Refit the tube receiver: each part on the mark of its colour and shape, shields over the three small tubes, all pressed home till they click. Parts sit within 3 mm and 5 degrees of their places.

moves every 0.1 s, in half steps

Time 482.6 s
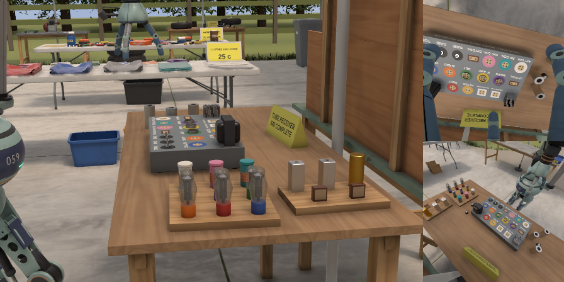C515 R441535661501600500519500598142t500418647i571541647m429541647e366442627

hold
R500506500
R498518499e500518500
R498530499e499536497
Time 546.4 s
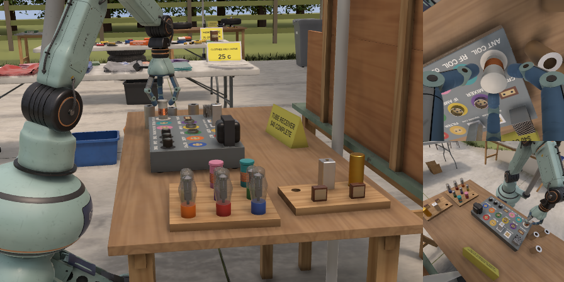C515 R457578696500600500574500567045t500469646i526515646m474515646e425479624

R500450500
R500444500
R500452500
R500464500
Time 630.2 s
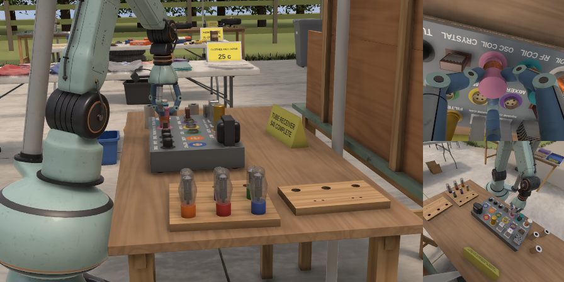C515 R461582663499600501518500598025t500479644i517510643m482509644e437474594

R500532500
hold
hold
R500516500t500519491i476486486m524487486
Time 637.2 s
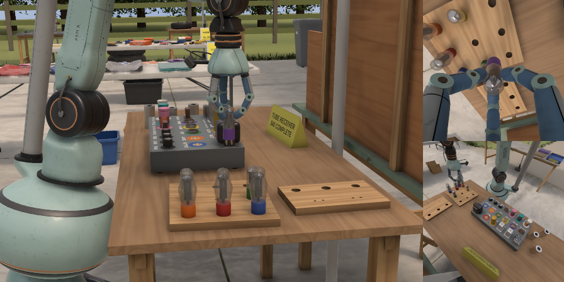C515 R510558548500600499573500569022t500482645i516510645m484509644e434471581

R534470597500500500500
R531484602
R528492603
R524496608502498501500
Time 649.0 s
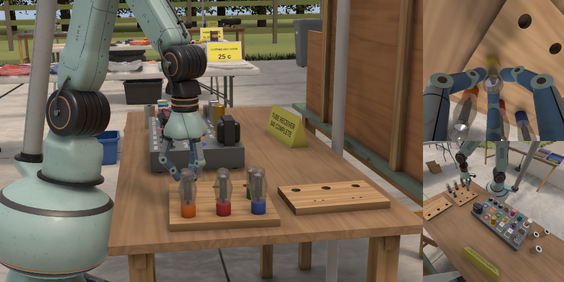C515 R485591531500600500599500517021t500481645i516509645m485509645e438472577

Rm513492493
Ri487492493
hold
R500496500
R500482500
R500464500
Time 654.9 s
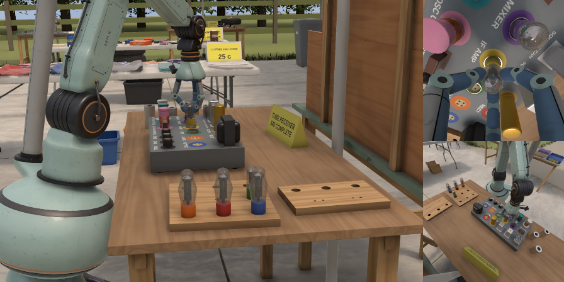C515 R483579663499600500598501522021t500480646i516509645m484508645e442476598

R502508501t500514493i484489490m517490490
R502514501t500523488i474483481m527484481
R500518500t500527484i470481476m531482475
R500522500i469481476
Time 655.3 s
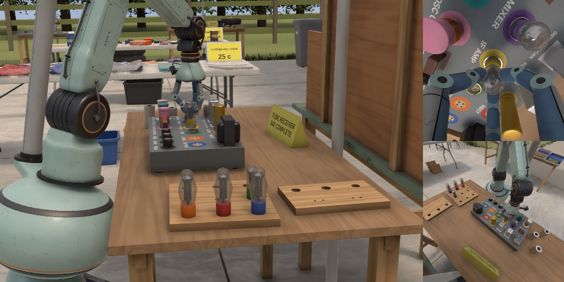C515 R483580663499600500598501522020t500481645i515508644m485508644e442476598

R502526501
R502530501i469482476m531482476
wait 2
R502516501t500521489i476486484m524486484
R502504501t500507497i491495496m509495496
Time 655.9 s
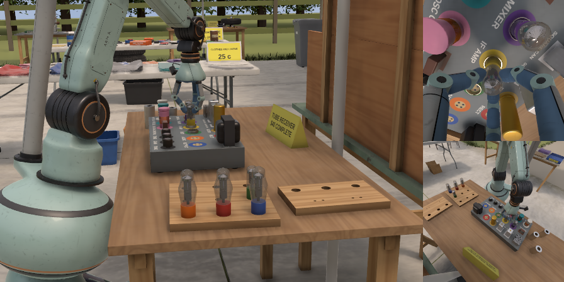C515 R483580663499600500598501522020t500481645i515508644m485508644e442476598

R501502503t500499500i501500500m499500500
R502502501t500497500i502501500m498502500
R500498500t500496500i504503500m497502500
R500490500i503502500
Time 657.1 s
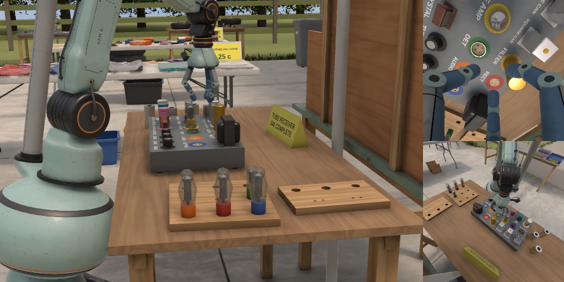C515 R495567646499600501598501520042t500471646i525514647m475514646e438473588

R553502406
R552504403498504499500
R548504402
R547502399
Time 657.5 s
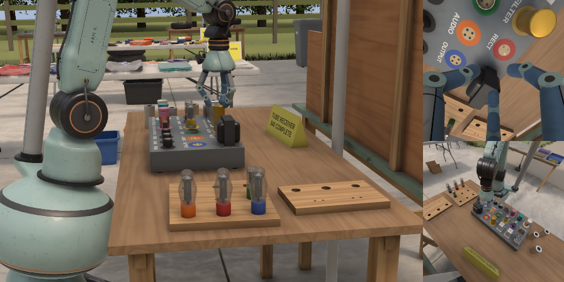C515 R506568625499600501598501518042t500471646i525515647m475514646e436472585

R542502400498502499500
R538504399498504499500
R535504398
R533504395499502497500
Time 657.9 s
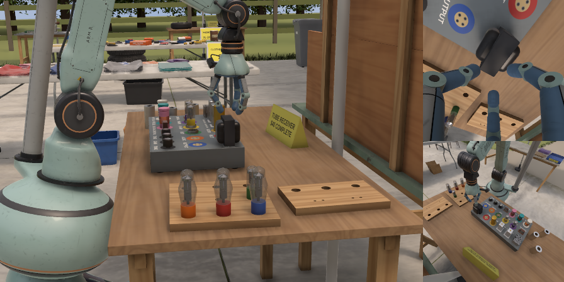C515 R514568603499600501599501517042t500471646i525515647m475514646e437472583

R530504392499502497500
R528504393498502499500
R523504394498502499500
R521504393498504499500
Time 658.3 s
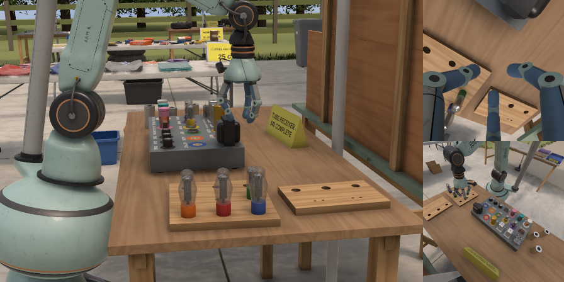C515 R520569579500600501599500515042t500471646i525515647m475514646e440472582

R517504392
R514506391498502499500
R510508390498502499500
R507512391498502499500
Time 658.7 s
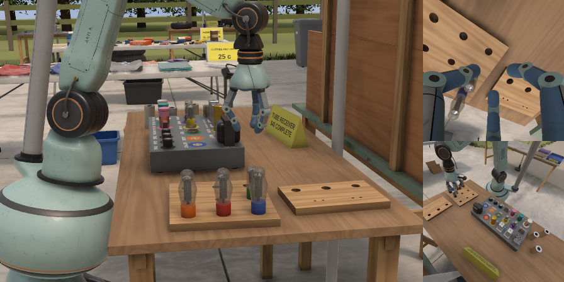C515 R522570556500600501599500513042t500471646i525515647m475514646e445474578

R504522396498502499500
R502530406498502499500
R500538433
R499538462
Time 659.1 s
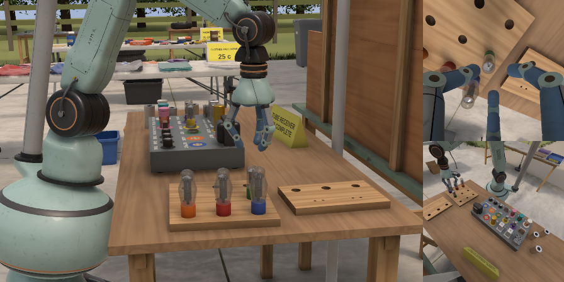C515 R523576536500600501599500512042t500471646i525515647m475514646e453476572

R500524485
R499508496498502499500
hold
hold
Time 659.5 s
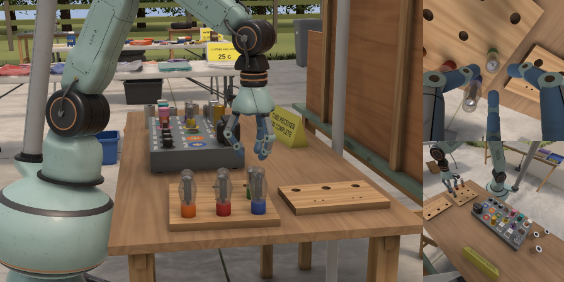C515 R523579534500600500599500511042t500471646i525515647m475514646e454477571

R499512502
R498524499
R498530499
R500530500t500504500i496497500m504498500
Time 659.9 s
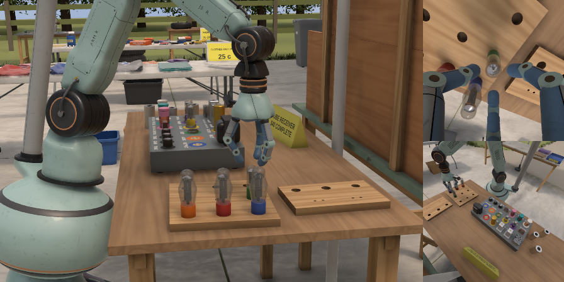C515 R522583534500600500599500511042t500471646i525515647m475514646e456478571

R500530500
R500532500t500504500i495497500m504498500
R500530500t500499500i499500500m501500500
R500524500t500504499i494497498m505497498
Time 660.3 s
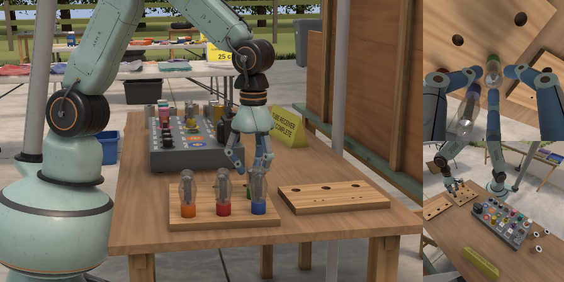C515 R522590534500600500599500511034t500475646i521512647m479512646e459479569

R500514500t500502500i498499500m502499500
Rt500504499i494497498m505497498
Rt500508497i489494495m510494496
R500500500499500502500t500501500i498499500m501499500
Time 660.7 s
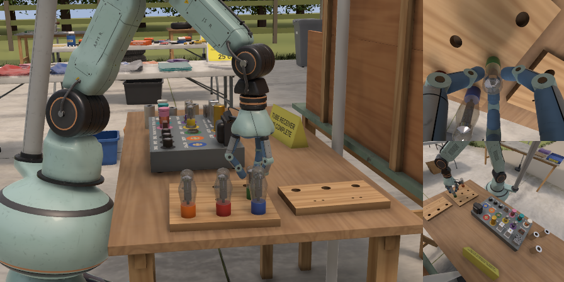C515 R522591534500600500599500511024t500479645i516509645m483510645e459480569

Rt500504499i495497498m505497498
Rt500508497i490494495m510494495
Rt500511496i486492493m513492493
Rt500511495m514492493
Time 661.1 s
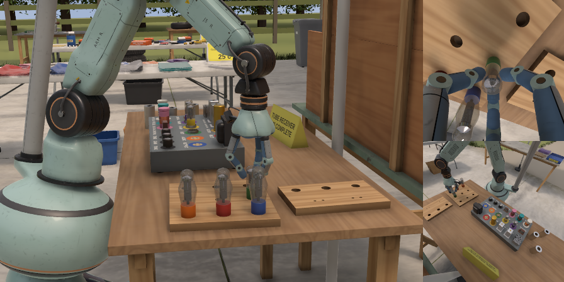C515 R522592534499600500599501511022t500480645i515509645m484509645e460480569

hold
hold
R500484500m513493494
R499462502
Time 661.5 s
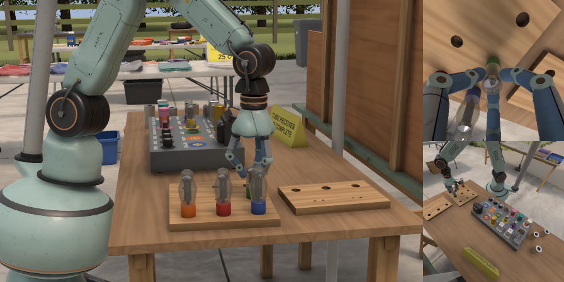C515 R522590534499600500599501511021t500480645i515509645m484509645e459479569

R500436506
R500416515
R500410534
R499416554
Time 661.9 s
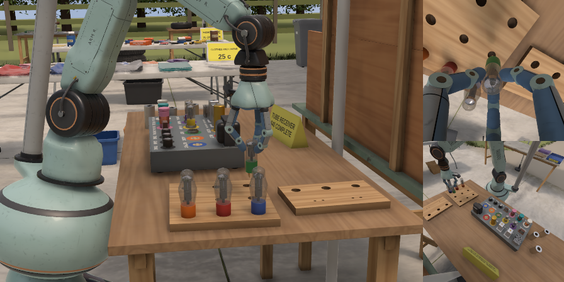C515 R522574538500600500599500511021t500480645i515509645m484509645e451476573

R497430575500498500500
R496444585
R491458594
R489470599
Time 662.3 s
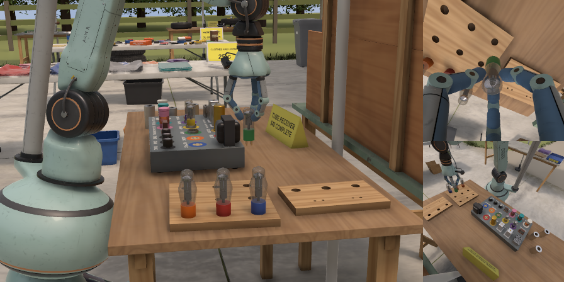C515 R521561556500600499599500512021t500480645i515509645m484509645e441473580

R485480600502498501500
R482484601
R479484600
R476486602
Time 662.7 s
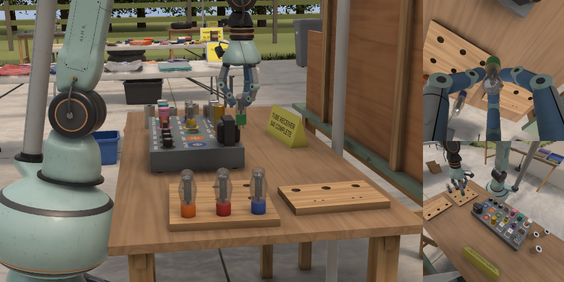C515 R518557578500600499599500513021t500480645i515509645m484509645e434471582

R473486598500498500500
R469486597
R465486596
R463486595
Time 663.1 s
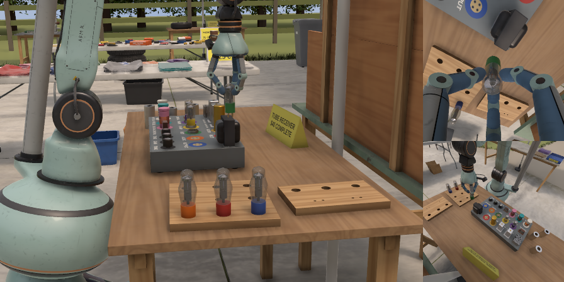C515 R511554599500600499599500513021t500480645i515509645m484509645e429470581

R460486594
R458488594502498501500
R454488592
R451492589t500510496i488491493m514493493
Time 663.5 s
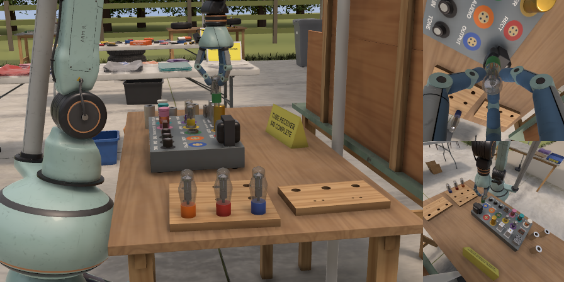C515 R502551620501600499599500514021t500480645i515509645m484509645e427470580

R447502588
R446516584502498501500
R449538576
R453558567
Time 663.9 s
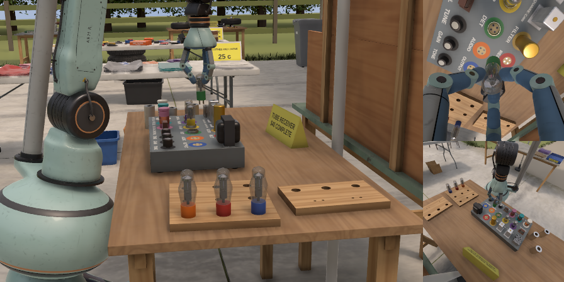C515 R490554638501600499599499515021t500480645i516508645m485509645e429470580

R465578550
R478586531
R489576513
R496554505
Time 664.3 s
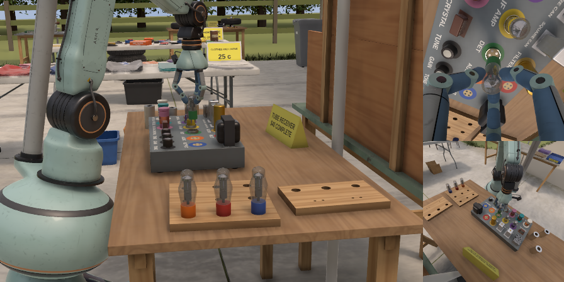C515 R485571645500600499599500515021t500480645i516508645m485509645e434471585

R497528501
hold
hold
hold
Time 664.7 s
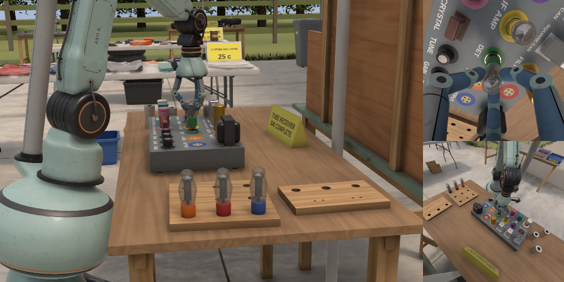C515 R485574646500600500599500515021t500480645i516508645m485509645e435472586

R503502499499500502500t500511495i487493493m512492493
R503504497
R503508497499500502500
R501510498499500502500
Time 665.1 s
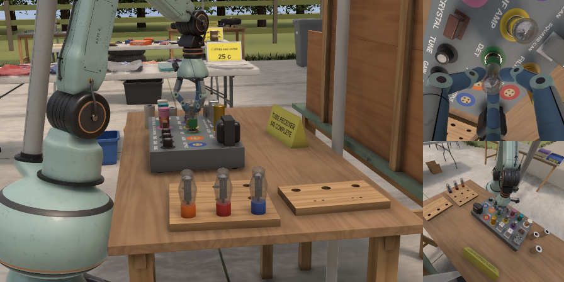C515 R485575645499600499599501515021t500480645i515509645m484509645e436472587

R501510498
R500510500
R500510500
R500512500
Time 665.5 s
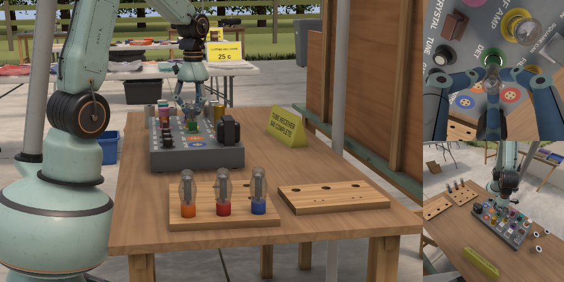C515 R485578645498600499599502515021t500480645i515508645m484509645e437472588

R500512500
R500512500
R500508500
hold
hold
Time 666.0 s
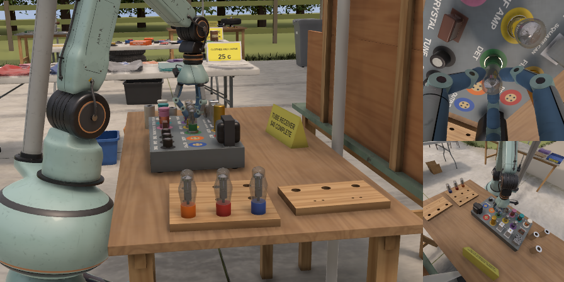C515 R485579645498600499599502515021t500480645i515508645m485509645e437473588

R502508501t500518491i479488487m521488486
R502512501t500527485i470482477m530482476
R500514500t500527484i469482476m531482476
R500518500
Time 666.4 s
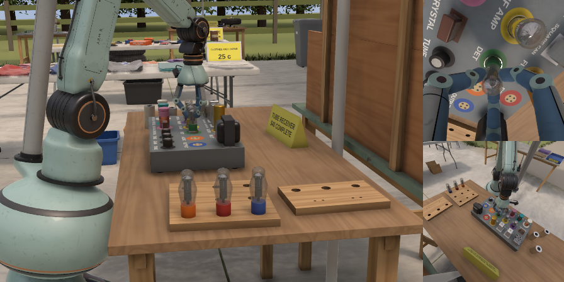C515 R485580645498600500599502515020t500481645i515508644m486509644e438473589

R500522500
R502526501t500526485i469482476
R503528499
R502530501
R500532500
hold
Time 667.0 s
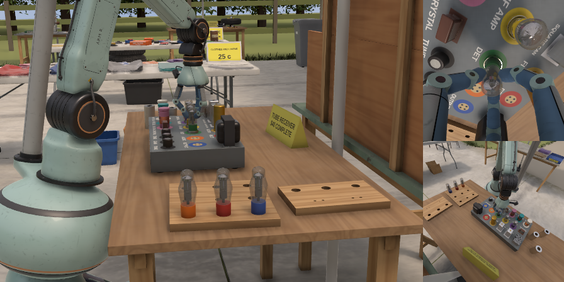C515 R485581645499600500599501515019t500480644i515508643m486508643e438473589

hold
R500514500t500514494i483491491m516490491
R500502500t500501500i499500500m501500500
R500500500t500498500i501501500m499501500
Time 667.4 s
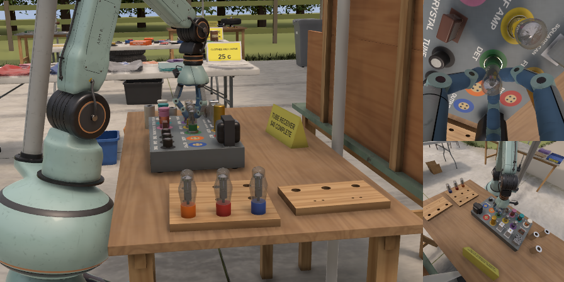C515 R485580645498600499599502515022t500479645i516508644m484509644e438473589

R500500500t500496500i503502500m497502500
R502496501t500494500i506504501m494503501
R502488501t500492501i509505502m491505502
R500468500t500495501i507505502
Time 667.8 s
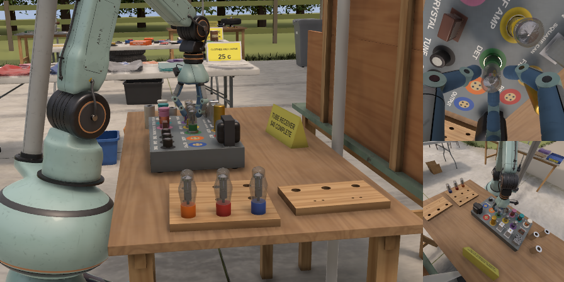C515 R485578645498600499599502515037t500472646i523512645m478513645e437473588

R501454496t500498501
R512456487m498501501
R527464475500502500500
R545476451499504502500
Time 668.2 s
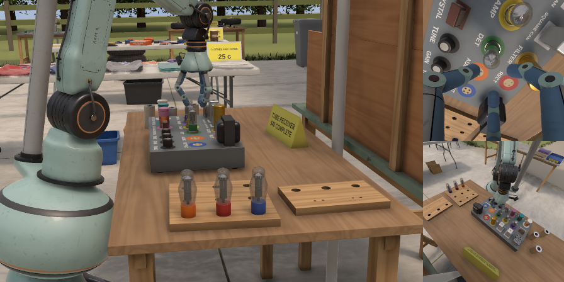C515 R489569641498600500599502514043t500471646i525515646m475515646e434471585

R559486433500506500500
R565494420500508500500
R565498416498508499500t500499500
R559500414498510499500
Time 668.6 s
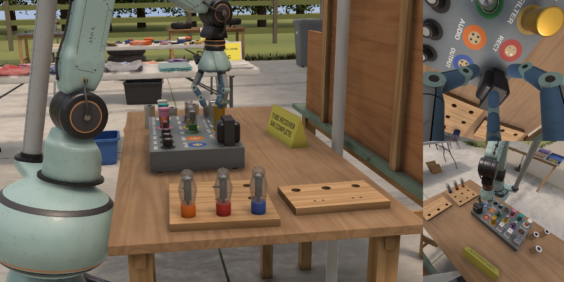C515 R503568624498600500600502508043t500470646i525515646m475515646e434471584

R556502411499510497500
R552502408499508497500
R549502404498508499500
R542502402498510499500
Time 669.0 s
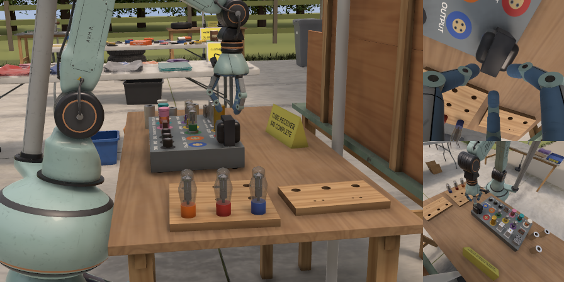C515 R514568603498600500600502502043t500470646i525515646m475515646e437472584

R535504402498510499500
R530504398498510499500
R524502397498508499500
R518502397499508497500
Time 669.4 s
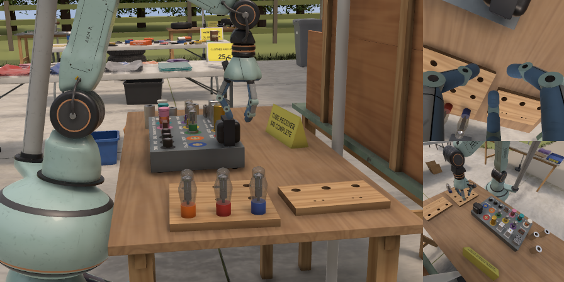C515 R520568581498600500600502495043t500470646i525515646m475515646e440472582

R512502395499510497500
R505502392498510499500
R500502395498510499500
R493504395498510499500
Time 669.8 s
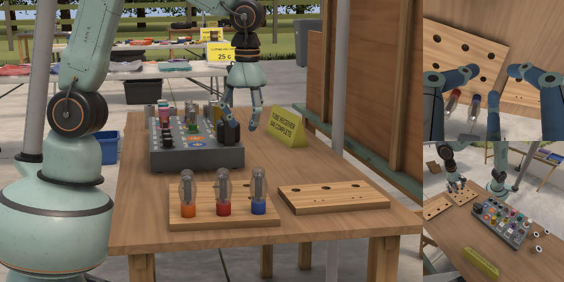C515 R520569558499600501599501487043t500470646i525515646m475515646e443473580

R487504395498510499500
R481502395498508499500
R476502398498508499500
R471504400497508501500
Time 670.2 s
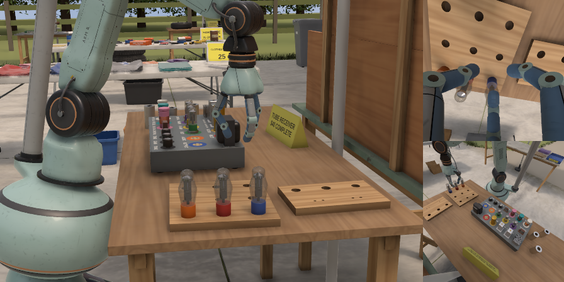C515 R516569535500600500598500481043t500470646i525515646m475515646e445474576

R469504400497508501500
R466508403498508499500
R461512410498508499500
R467516431500506500500
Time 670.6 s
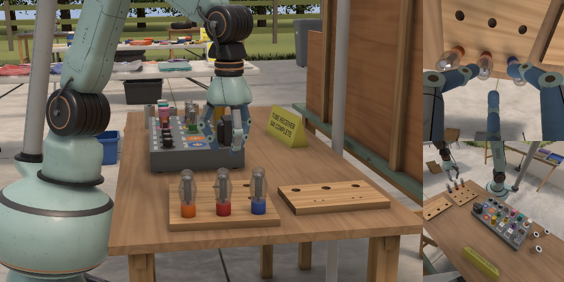C515 R508571515500600500597500475043t500470646i525515646m475515646e448474570

R480516456
R492510479497502501500
R495504494
hold
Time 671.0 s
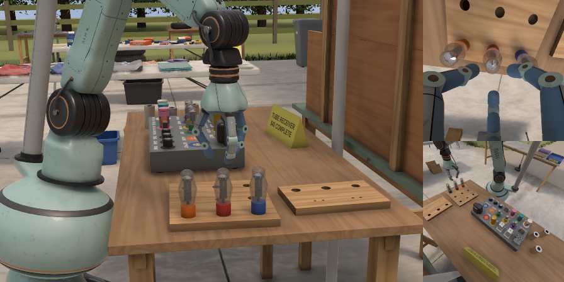C515 R506573511500600500597500474043t500470646i525515646m475515646e449475567

hold
R500514500
R498530499t500504500i497498500m504498500
R498538499
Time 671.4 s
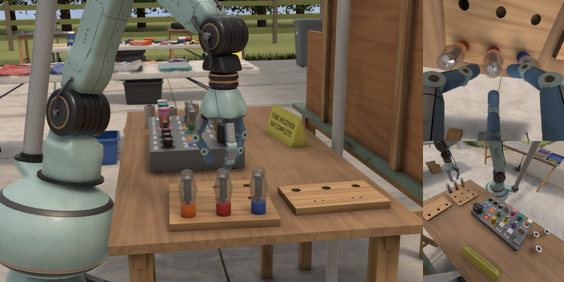C515 R505577511499600500597501474040t500472646i524514646m476514646e450475566

R498536499501500498500t500504500i497498500m504498500
R500534500t500504500i497498500m503498500
R500532500t500502499i497498499m503498499
R500520500t500502500i498499500m501499500
